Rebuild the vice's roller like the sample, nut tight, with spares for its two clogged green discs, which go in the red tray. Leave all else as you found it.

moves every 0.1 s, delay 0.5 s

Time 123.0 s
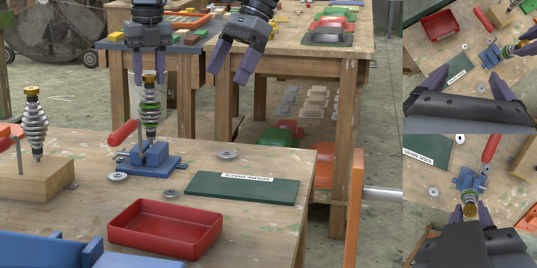C519 R473579567500600500404500471030e406482572 L512572549457587475450500587094e613495543

R500500500500486500500
R500500500500471500500e501492498
R500500500500459500500
R500500500500450500500
R500500500500446500500e505488497
R500500500500445500500
R500500500500445500500
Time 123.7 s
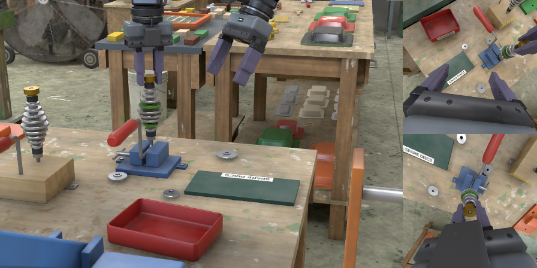C519 R473579567500600500407500463028e406481572 L512572549457587475450500587094e613495543

R500500500500446500500
R500500500500445500500e505487497
R500500500500445500500
R500500500500445500500
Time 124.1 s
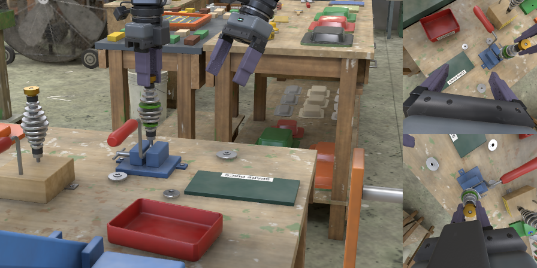C519 R473579567500600500454500411028e407477571 L512572549457587475450500587094e613495543

R500500500500445500500
R500500500500445500500e508488497
R500500500500445500500
R500500500500446500500
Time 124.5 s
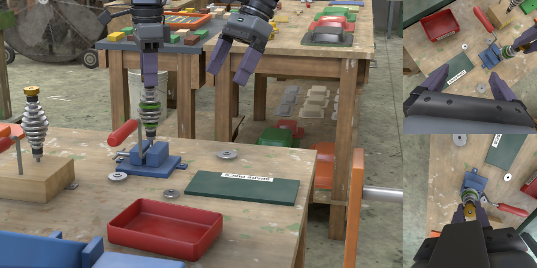C519 R473579567500600500535500406027e409472570 L512572549457587475450500587094e613495543

R500500500500446500500e509487497
R500500500499445500500
R500500500499445500500e500500500
R500500500500445500500
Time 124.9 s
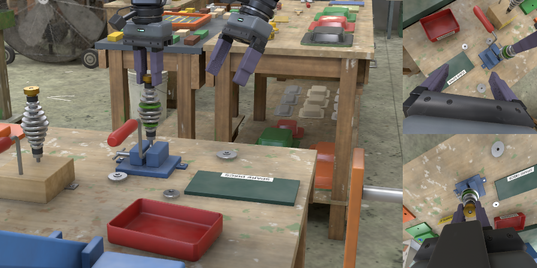C519 R473579567500600500593500464027e412468569 L512572549457587475450500587094e613495543

R500500500500445500500e500500500
R500500500500445500500e500501500
R500500500500445500500
R500500500500446500500e500502500
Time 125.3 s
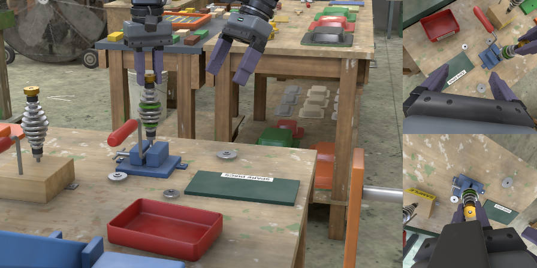C519 R473579567500600500590500544027e415462567 L512572549457587475450500587094e613495543

R500500500500445500500
R500500500500445500500
R500500500500447500500
R500500500500455500500
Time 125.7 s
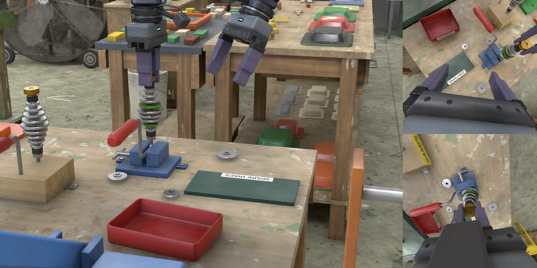C519 R473579567500600500527500596027e415463568 L512572549457587475450500587094e613495543

R500500500500466500511
R500500500500481500500
hold
hold
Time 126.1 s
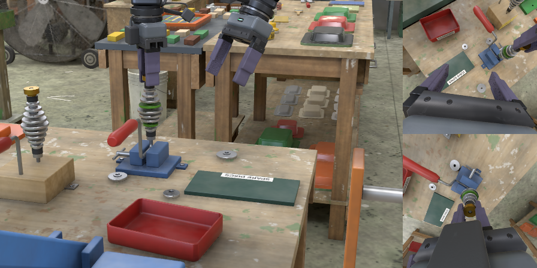C519 R473579567500600500446500584027e416461567 L512572549457587475450500587094e613495543

hold
hold
R500500500500502500500
R500500500500513500500
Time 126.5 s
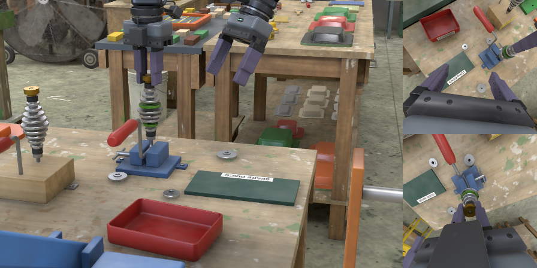C519 R473579567500600500412500547027e418459567 L512572549457587475450500587094e613495543

R500500500500527500500
R500500500500541500500
R500500500500550500500
R500500500500554500500
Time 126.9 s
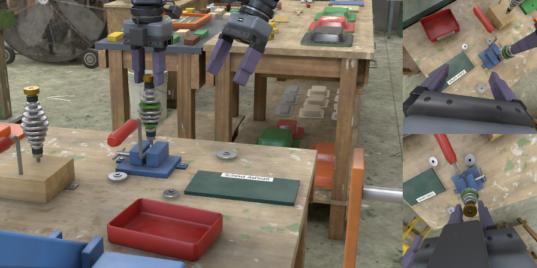C519 R473579567500600500411500547038e418459567 L512572549457587475450500587094e613495543

R500500500500555500500e493510502
R500500500500555500500
R500500500500554500500
R500500500500554500500
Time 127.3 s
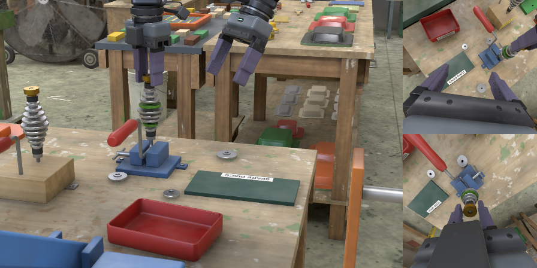C519 R473579567500600500435500576038e416461567 L512572549457587475450500587094e613495543

R500500500500555501500e495511502
R500500500500555501500
R501500500500554500500e496510502
R500500500500554500500
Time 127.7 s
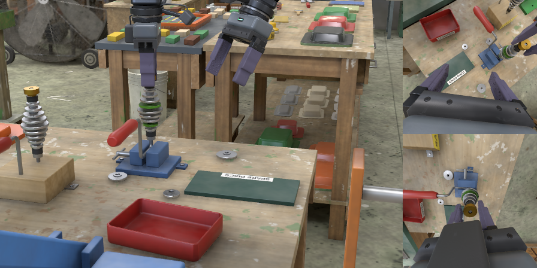C519 R472579567500600500513500599038e412466568 L512572549457587475450500587094e613495543

R499501500500555500500
R500501500499555500500e495508502
R500500500500555500500
R501499500500555500500
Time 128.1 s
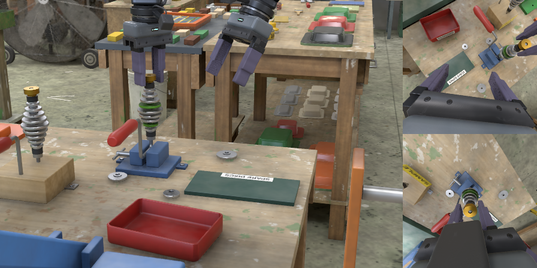C519 R473579567500600500582500557038e410472569 L512572549457587475450500587094e613495543

R500500500500555500500
R500500500500555500500
R500500500500554500500e501498499
R500500500500554500500e504491497
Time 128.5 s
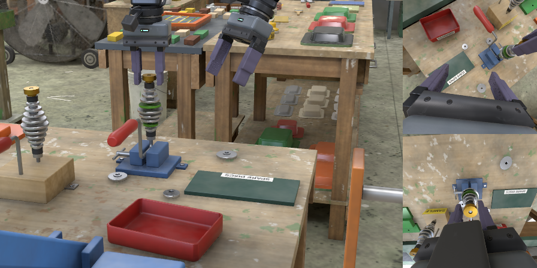C519 R472579567500600500597500478038e407476571 L512572549457587475450500587094e613495543

R500500500501555500500
R500500500501555500500
R500501500500555500500e501498499
R500500500500555500500e502493498
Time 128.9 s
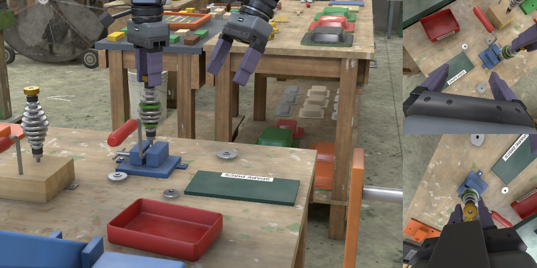C519 R473579567500600500548500412038e405481572 L512572549457587475450500587094e613495543

R500499500500553500500
R500500500500545500500
R500501500500534500500
R500500500500519500500
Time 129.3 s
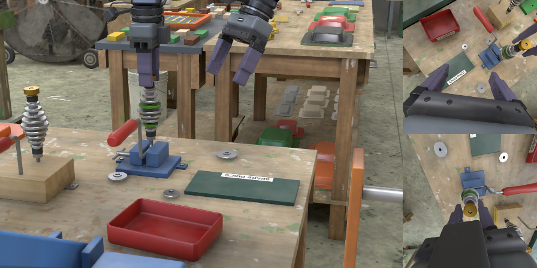C519 R473579567500600500468500405038e406481572 L512572549457587475450500587094e613495543

R500500500
hold
R500500500500500500462
hold
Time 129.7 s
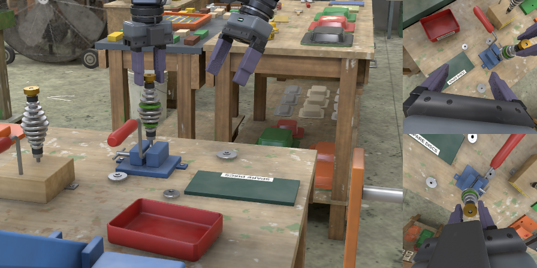C519 R473579567500600500411500455038e405482572 L512572549457587475450500587094e613495543

hold
hold
hold
hold
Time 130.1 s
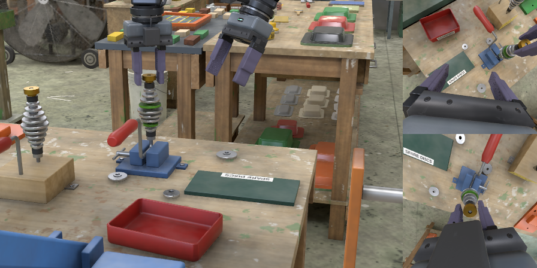C519 R473579567500600500404500471038e405483573 L512572549457587475450500587094e613495543

hold
hold
R500500500500486500500e503494498
R500500500500471500500
R500500500500459500500
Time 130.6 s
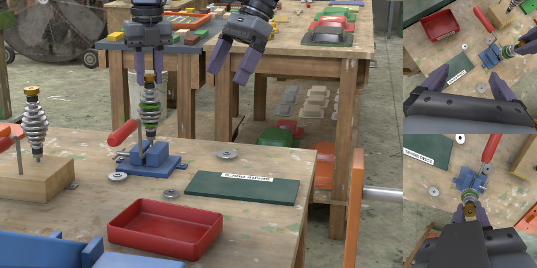C519 R473579567500600500404500471027e405483573 L512572549457587475450500587094e613495543

R500500500500450500500
R500500500500446500500e503489497
R500500500500445500500
R500500500500445500500
R500500500500445500500e504488497
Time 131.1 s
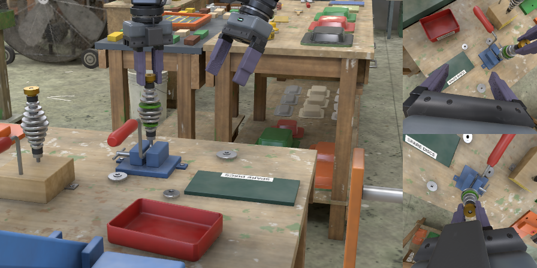C519 R473579567500600500413500451027e406481572 L512572549457587475450500587094e613495543

R500500500500446500500
R500500500500446500500
R500500500500445500500e506489497
R500500500500445500500
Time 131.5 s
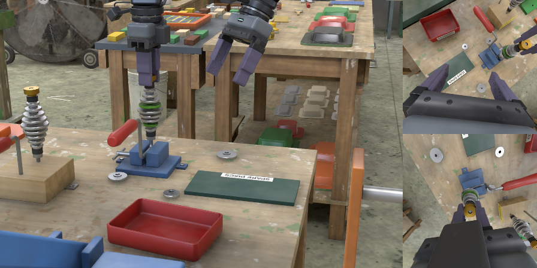C519 R473579567500600500474500403027e407477571 L512572549457587475450500587094e613495543

R500500500500445500500
R500500500500445500500e507487497
R500500500500445500500
R500500500500445500500
